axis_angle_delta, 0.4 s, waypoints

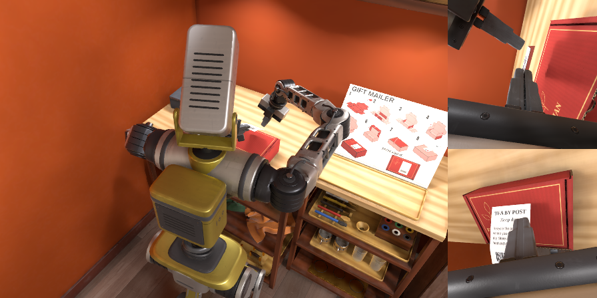R 542 13 161, 5 34 -94, -14 -93 -35, 0. L 471 66 170, 89 -32 -33, -34 5 -94, 0. Base. Camera -528 -335 1036, 66 33 -67, 44 -90 -2

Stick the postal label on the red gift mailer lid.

right position: 0.0 0.1 -0.1
left position: 0.0 0.0 -1.6; rotation: -0.88 0.16 -0.44 0.1; gripper: 0.0
base: 0.0 0.0 0.0
